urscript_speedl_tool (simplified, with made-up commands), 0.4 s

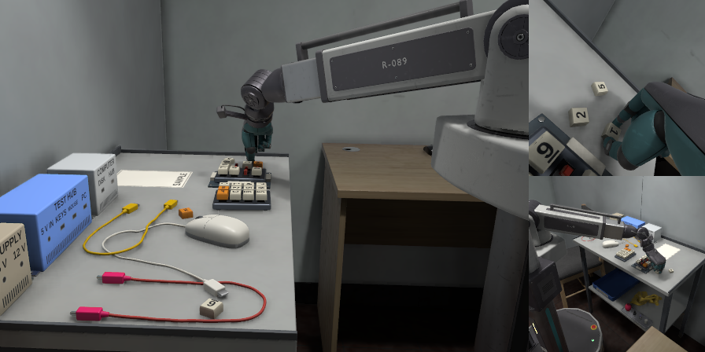R -30 334 1189, 0 100 0, -8 0 100, 0, tips 15 34 121, 15 66 122, 7 32 77, -8 29 69, -16 30 60. Base. Camera 350, 0 29 96, 100 -2 0

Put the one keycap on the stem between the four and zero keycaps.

speedl(in_tool([0.002, -0.017, -0.076, 0.00, 0.00, -0.47]), a=5)
rq_move(255)
set_thumb([0.000, 0.000, 0.000])
set_index([0.000, 0.000, 0.000])
set_middle([0.000, 0.000, -0.010])
set_ring([0.000, -0.002, -0.005])
set_little([-0.002, 0.003, -0.004])
set_base([0.000, 0.000, 0.000])
